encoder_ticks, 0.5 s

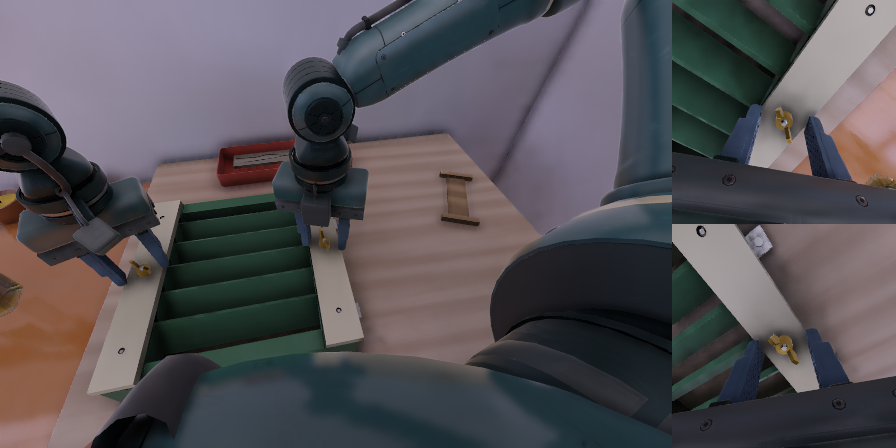R joints -49 143 53 127 111 -64 112, 344 -144 74, 1 0 -100, -59 -80 0, 44. L joints 106 34 -103 108 -78 82 -102, 417 105 74, 0 0 -100, -10 99 0, 44. Torso joints 322. Base. Head -28 48. Camera 99 -37 399, 60 -31 -74, -46 -89 0
1489,3677,2645,3497,3307,1317,3317,44,3258,2430,876,3281,1162,2982,892,44,322,0,0,2048,1735,2590

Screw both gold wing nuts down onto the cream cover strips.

1540,3654,2671,3487,3371,1266,3280,70,3292,2437,907,3268,1203,3027,876,70,322,0,0,2048,1736,2588
